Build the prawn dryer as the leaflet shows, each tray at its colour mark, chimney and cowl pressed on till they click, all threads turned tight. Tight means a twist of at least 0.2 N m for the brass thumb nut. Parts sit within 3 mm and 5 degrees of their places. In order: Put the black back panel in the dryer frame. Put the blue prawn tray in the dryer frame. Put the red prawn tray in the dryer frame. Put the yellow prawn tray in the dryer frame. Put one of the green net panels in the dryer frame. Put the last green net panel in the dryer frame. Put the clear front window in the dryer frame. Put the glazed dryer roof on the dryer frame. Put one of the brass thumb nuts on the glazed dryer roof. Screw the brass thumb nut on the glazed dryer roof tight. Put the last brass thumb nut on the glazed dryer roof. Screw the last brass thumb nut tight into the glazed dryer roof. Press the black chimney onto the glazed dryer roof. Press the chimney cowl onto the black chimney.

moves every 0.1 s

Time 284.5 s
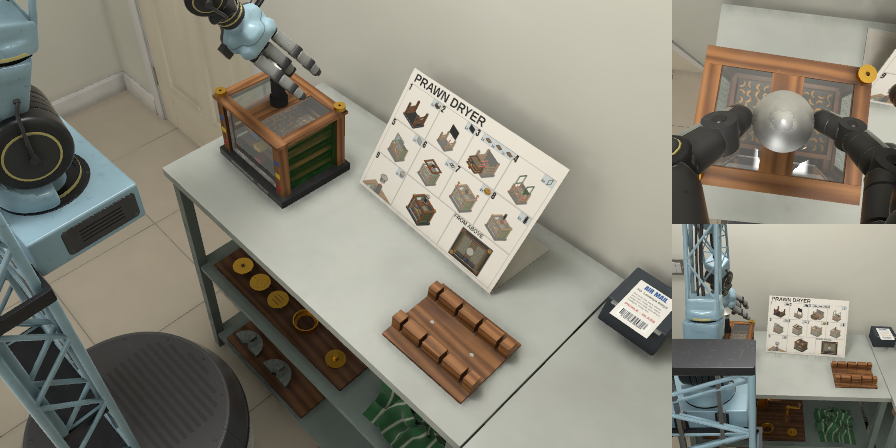C548 R466695544538584540572500431053t500460676i530596675m500536678r470603673e394543465

Ri500503499
Rt500498500i500512494r500508494
Ri500516491r500508495
R500495499i500516490r500516488
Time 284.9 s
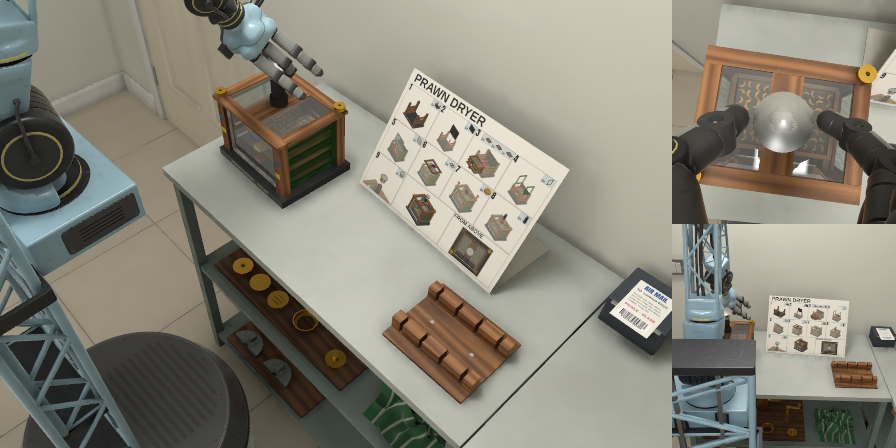C548 R466694544538584540572500431059t500457676i530604672m500540678r470605672e394543465

R499490499i500515489r500512492
R498487500i500511491
R499489500i500508493r500509492
R501490500
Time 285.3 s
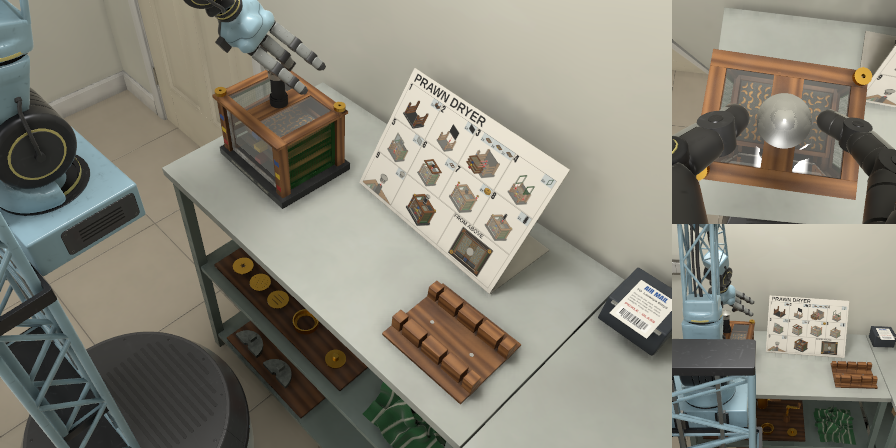C548 R465690544538583540572500431059t500457676i530622659m500540678r470618662e389542464

R501492499t500502500i500503498m500498500r500506495
R500495500t500506500m500494500
R500498500t500509500m500491500
R501499500t500512500m500489500
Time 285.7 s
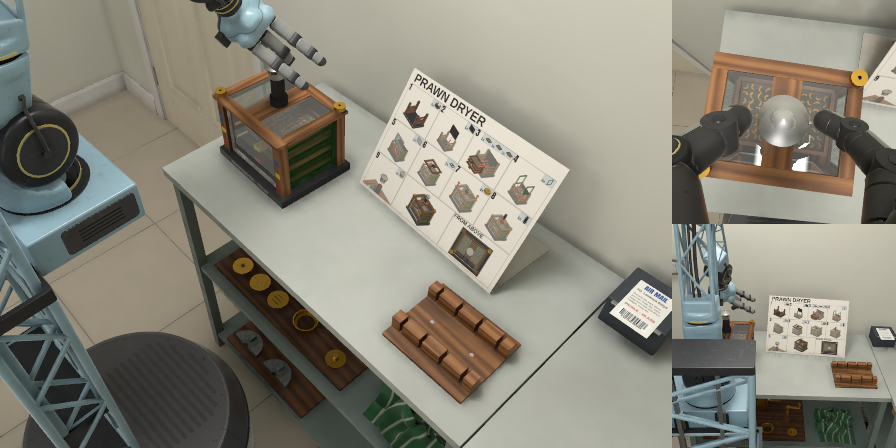C548 R465688544538584540572500431051t500461676i530625656m500535678r470625657e386542463

Rt500503500i500499501m500496500r500499501
Rm500501500r500501500
Rt500501500m500499500
Rt500505500m500495500
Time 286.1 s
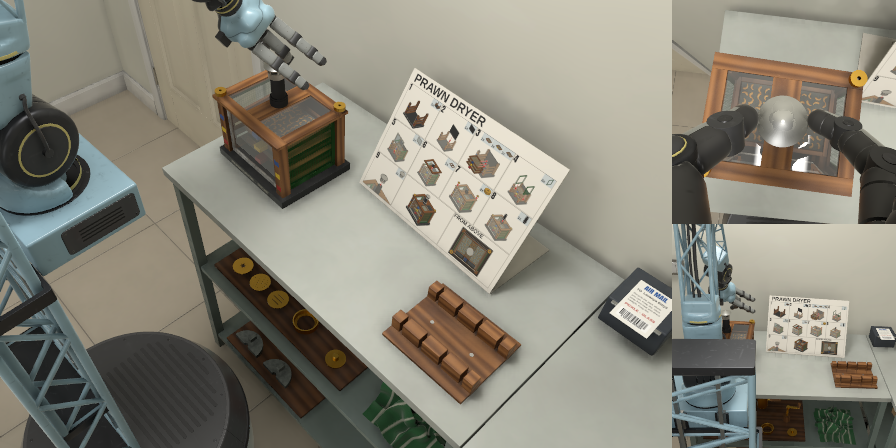C548 R466688544538583540572500431043t500465676i530625657m500531678r470625656e386542463

Rt500509500m500491500
Rt500504500m500498500
Rt500505499i500499501m500493498r500499501
Rt500501500i500500499m500499500r500501499
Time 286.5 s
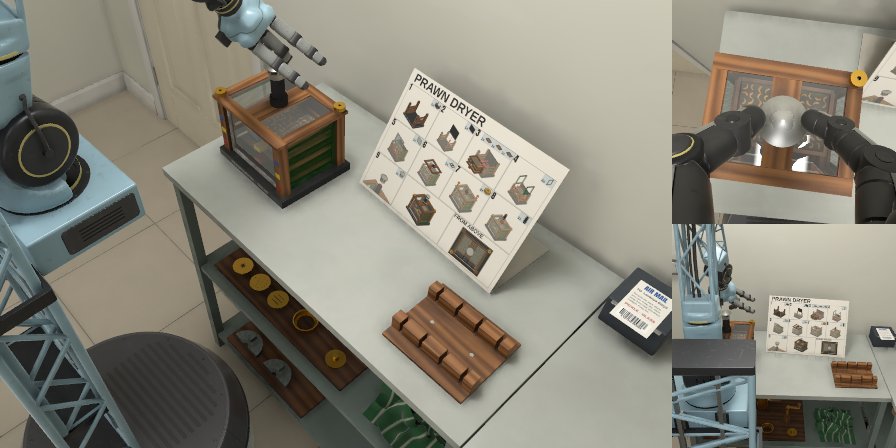C548 R465688544538583540572500431030t500472676i530625657m500525678r470624658e386542463

Rt500504500m500497500
Ri500501499m500498501r500501499
Rt500504501
Rt500503499i500503497m500494498r500500499
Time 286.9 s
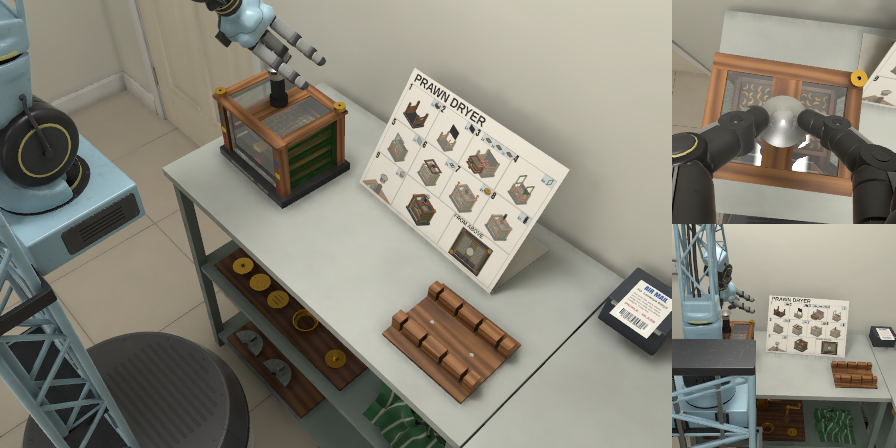C548 R465688544538583540572500431023t500475676i530621660m500522678r470623658e386542463

Rt500500501i500503497m500500501r500501498
Rt500502500m500498500r500502498
R500501500t500507498i500501499m500491497r500501499
R500504500t500501500i500503497m500501500r500503497
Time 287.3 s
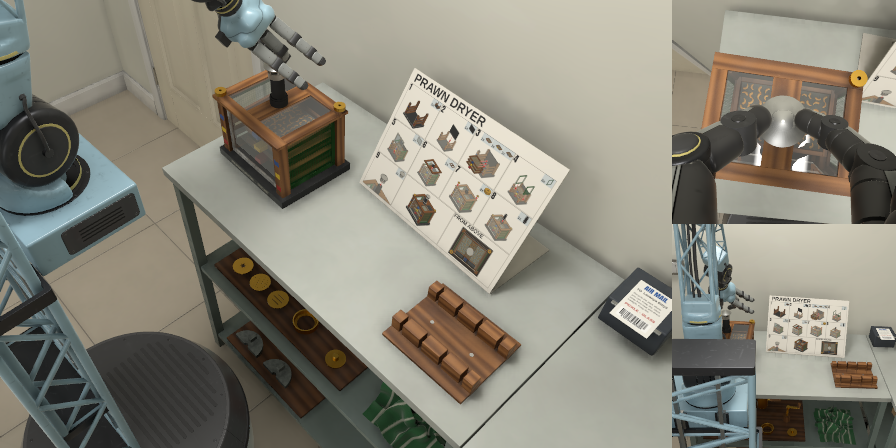C548 R465688544538583540572500431017t500478676i530620661m500518677r470620661e386542464

R500506500i500505496r500505496
R500507499i500505496m500506502r500505496
R500506499
R500506500i500503497r500504496
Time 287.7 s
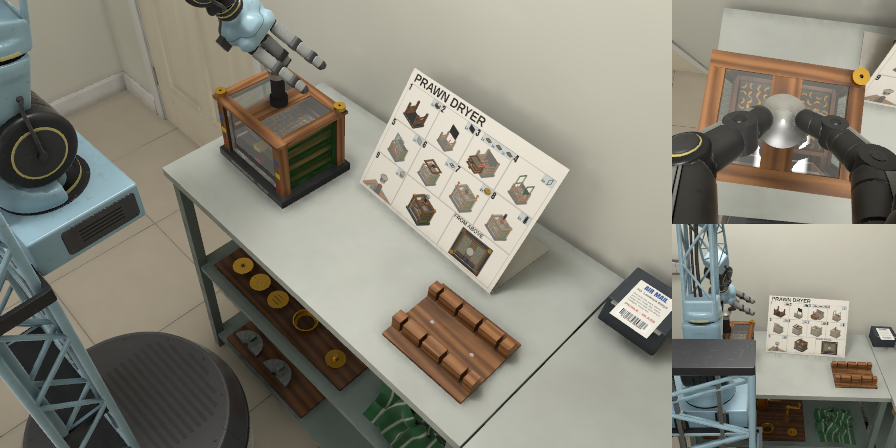C548 R466690544538583540572500431019t500478676i530623658m500520677r470623659e389542464

R499507500m500501501r500502498
R499508500
R499510501
R499509501m500501502
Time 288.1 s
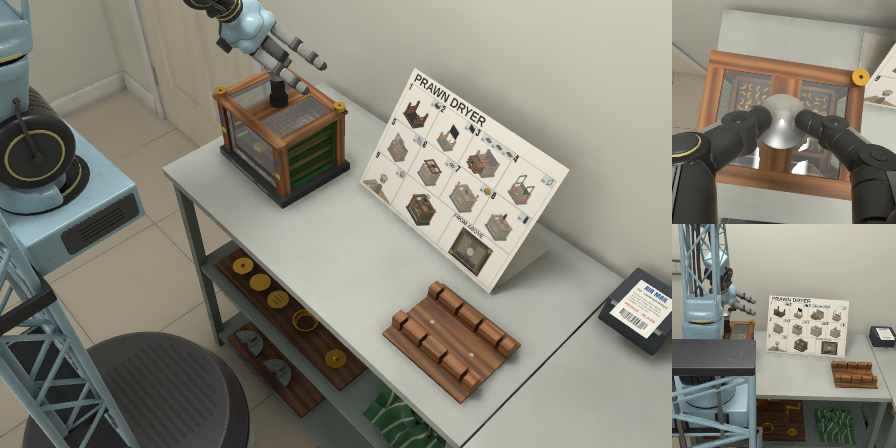C548 R466690544539583540572499431019t500477676i530624657m500520677r470625657e390542464

Rt500502500m500500501
Rt500505499i500496504m500494499r500496504
Rt500509497i500493506m500488496r500493506
R499507501t500510497i500493506m500487496r500493506
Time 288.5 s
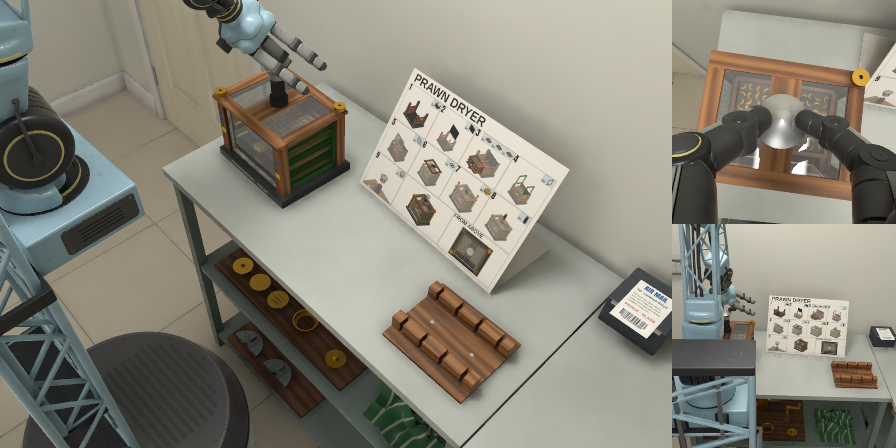C548 R466690544539583540572499431019t500478676i530622659m500520677r470622660e390542464

R499504501i500492506r500492506
R499500501i500492506m500486496r500492506
R499496501i500492506r500492506
R499493500t500506498i500492505m500490497r500492505
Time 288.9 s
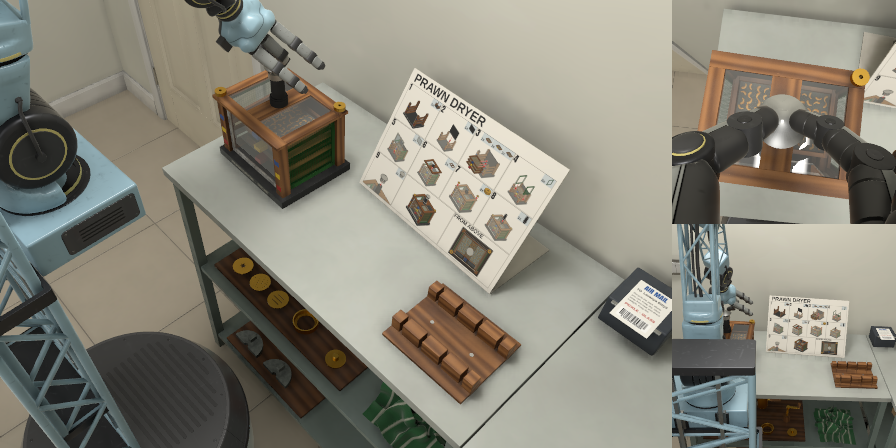C548 R466690544538583540572500431009t500483674i530614666m500515676r470614666e388542464

R499490500t500498500i500497502m500499500r500497502
R500488499t500484503i500506495m500518504r500506496
R500487499t500470503i500515489m500533505r500515489
R500487500t500469502i500515489m500533503
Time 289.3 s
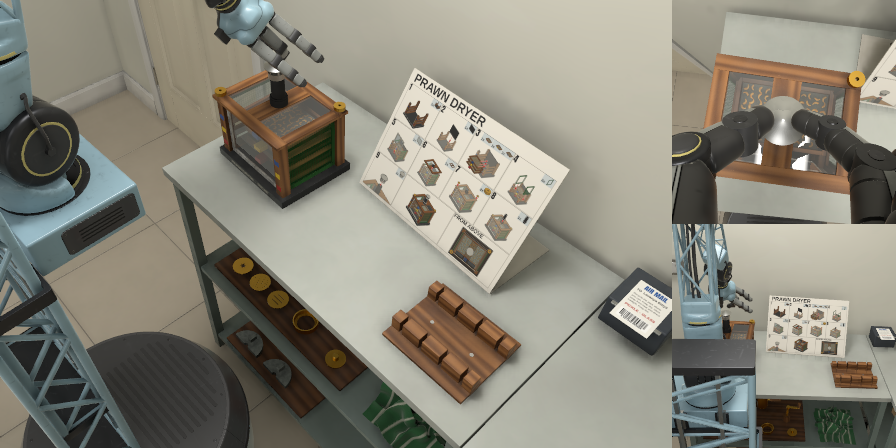C548 R465685544538583540572500431025t500474675i530615665m500523677r470616665e384541462

R499486499i500510492m500523501
R497483497r500504496
R494480494
R493476492t500498500r500502498
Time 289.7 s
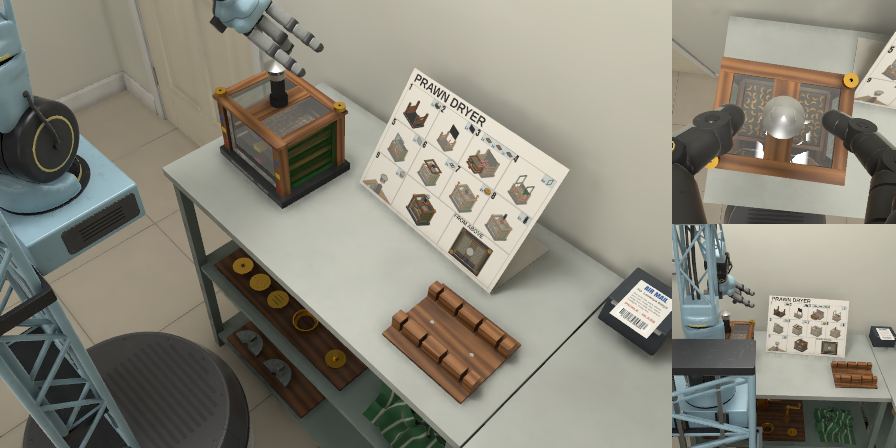C548 R464678543538583540572500431069t500453676i530623658m500545678r470622660e379540455

R491471490r500505496
R490468488
R493477491r500503497
hold
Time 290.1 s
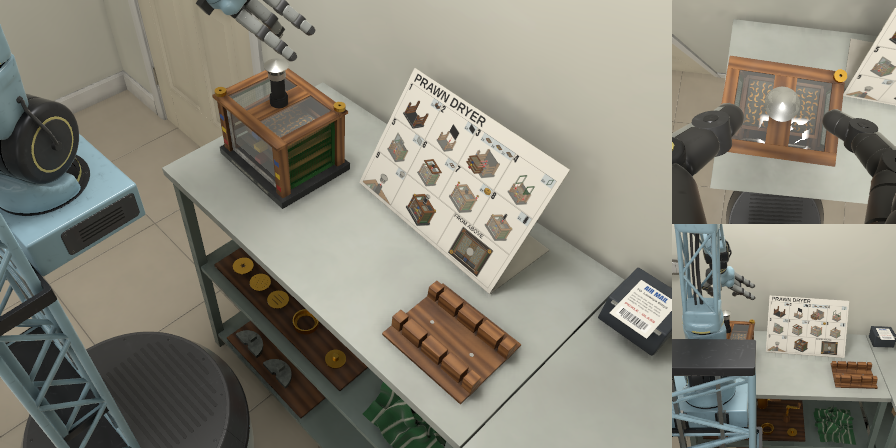C548 R460666538538583540572500431070t500452676i530623658m500545678r470625657e373540440

hold
hold
hold
hold
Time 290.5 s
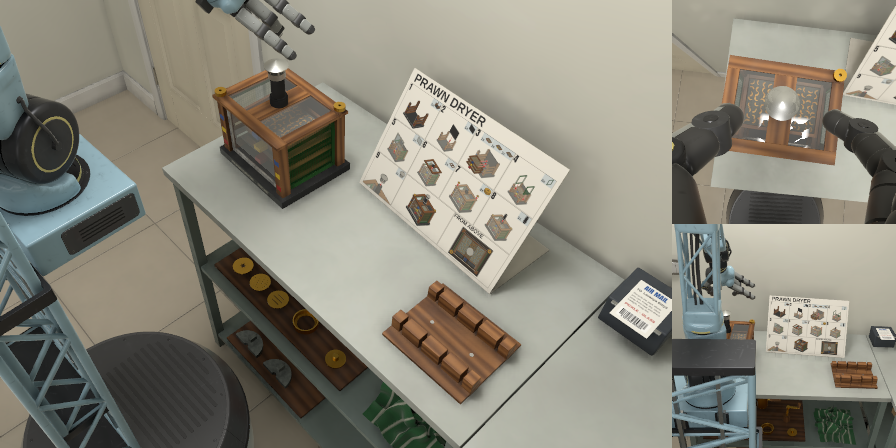C548 R460666538538583540572500431070t500452676i530623658m500545678r470625657e373540440

hold
hold
hold
hold
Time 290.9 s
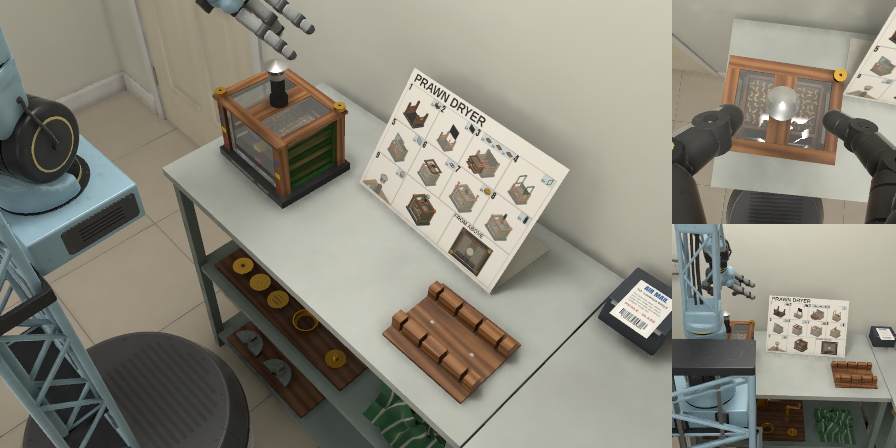C548 R460666538538583540572500431070t500452676i530623658m500545678r470625657e373540440

hold
hold
hold
hold
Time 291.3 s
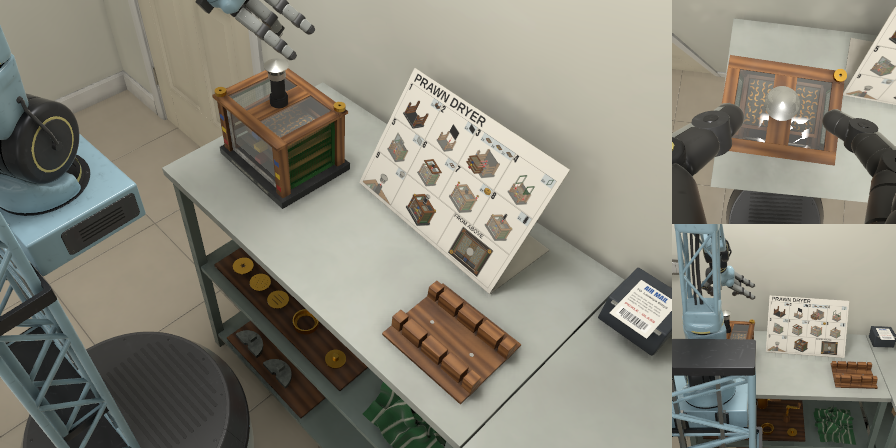C548 R460666538538583540572500431070t500452676i530623658m500545678r470625657e373540440

done
